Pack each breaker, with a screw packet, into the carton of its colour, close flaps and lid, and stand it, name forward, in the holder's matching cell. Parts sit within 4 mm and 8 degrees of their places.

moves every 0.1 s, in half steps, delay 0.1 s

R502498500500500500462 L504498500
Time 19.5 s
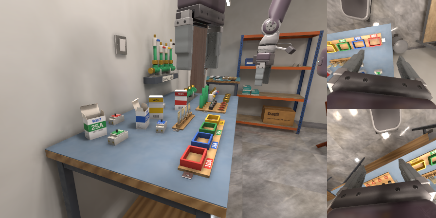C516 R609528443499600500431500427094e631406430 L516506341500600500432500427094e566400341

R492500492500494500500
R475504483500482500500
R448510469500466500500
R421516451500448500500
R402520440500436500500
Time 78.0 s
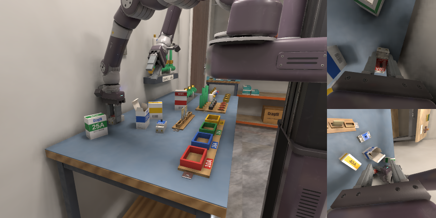C516 R485517440472570435471429436050e530416462 L443566431500600500412500548031e480458400

L502458498
L506450498502500500500
L514450497506498498500
L526438496514498493500
L540410496521498489500
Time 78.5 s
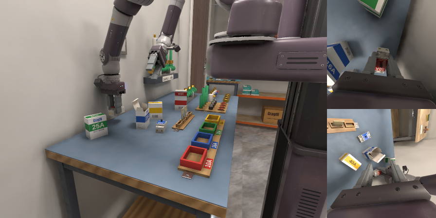C516 R485517440472570435471429436050e530416462 L446553430501600506412499547031e481444397

L552390493527496486500
L558384493531496484500
L570400490537496480500
L581430489543496475500
L588468491546496473500
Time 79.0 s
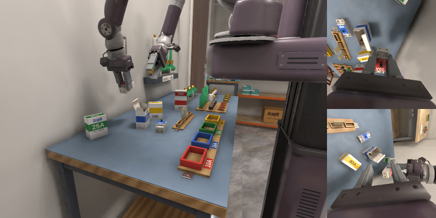C516 R485517440472570435471429436050e530416462 L463527428516592536410498543031e488419383

L590504491548496473500
L574524490543496477500
L552530493531496484500
L530522496519498491500
L514510497
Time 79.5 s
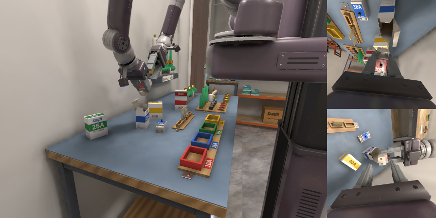C516 R485517440472570435471429436050e530416462 L479532426528571564408500540031e484426377

hold
hold
hold
hold
R499510490
R499522480
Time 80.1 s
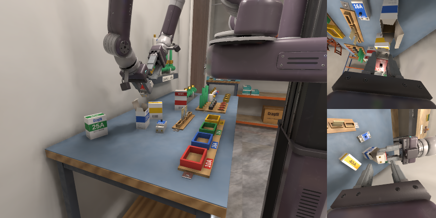C516 R485517440471570435471429436050e530416462 L479532426529571565408500540031e484427377

R496530470
R494534466502500500500
R494528472
R497516482
R500506492
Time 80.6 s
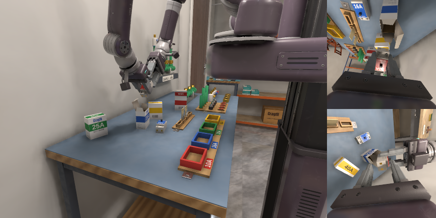C516 R483526433472571435471430435050e524422459 L479533426529571565408500540031e484427377

hold
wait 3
R502498498500500500470
hold
hold
hold
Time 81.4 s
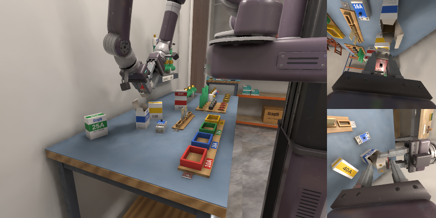C516 R483526432472571436471430435050e524422458 L479532426529571565408500540031e484427377

hold
hold
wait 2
R502498500500500500495 L502498500500500500525
hold
hold
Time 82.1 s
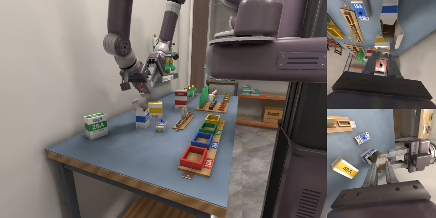C516 R483526432472571435471430435024e524422458 L479532426529571565408500540053e484427377

L502498498
R504496502 L500492492
R506490506 L497482484
R509482513 L492472474
R511474521 L488462465
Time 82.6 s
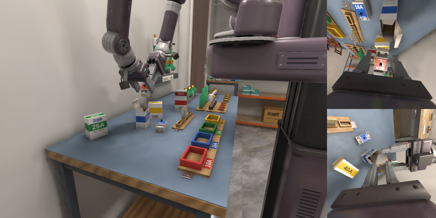C516 R483525433472571436471430435024e526420459 L478530424529571565408500540056e485424374

R516474527504496504500 L492470466494500500500
R520482529513486509500 L507492480484500499500
R530490538525470517500 L525516490468498502500
R544492558540450526500 L540532492454494507500
R554490573548436531500 L549540487445492511500
